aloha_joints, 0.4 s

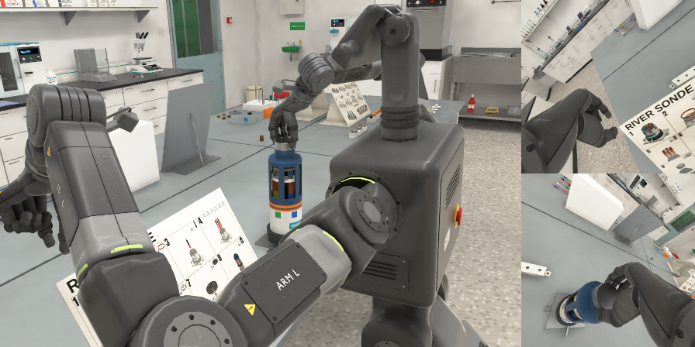R joints 149 59 -116 132 88 -88 88, 382 -247 301, 0 0 -100, 93 -37 0, 48, tips 13 16 124, 21 78 125, 4 78 126, -12 70 122, -27 73 109. L joints 141 89 -100 111 90 -90 22, 382 441 332, 0 0 -100, -100 0 0, 9, tips 15 -30 124, 15 -65 125, 6 -43 74, -10 -40 66, -22 -39 60. Torso joints 261. Base. Camera -161 747 626, 50 -80 -34, -85 -52 -3
[2.469, 1.554, -1.752, 1.943, 1.576, -1.577, 0.388, 0.10, 0.015, -0.030, 0.124, 0.015, -0.065, 0.125, 0.006, -0.043, 0.074, -0.010, -0.040, 0.066, -0.022, -0.039, 0.060, 2.603, 1.032, -2.031, 2.301, 1.528, -1.543, 1.541, 0.49, 0.013, 0.016, 0.124, 0.021, 0.078, 0.125, 0.004, 0.078, 0.126, -0.012, 0.070, 0.122, -0.027, 0.073, 0.109, 0.261, 0.000, 0.000, 0.000]

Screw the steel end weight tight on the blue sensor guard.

[2.469, 1.554, -1.752, 1.943, 1.577, -1.576, 0.388, 0.10, 0.016, -0.030, 0.124, 0.015, -0.065, 0.125, 0.006, -0.044, 0.074, -0.010, -0.040, 0.066, -0.021, -0.039, 0.060, 2.593, 1.036, -2.019, 2.302, 1.524, -1.551, 1.540, 0.34, 0.018, 0.043, 0.118, 0.020, 0.060, 0.122, 0.004, 0.067, 0.123, -0.012, 0.070, 0.122, -0.027, 0.073, 0.109, 0.261, 0.000, 0.000, 0.000]
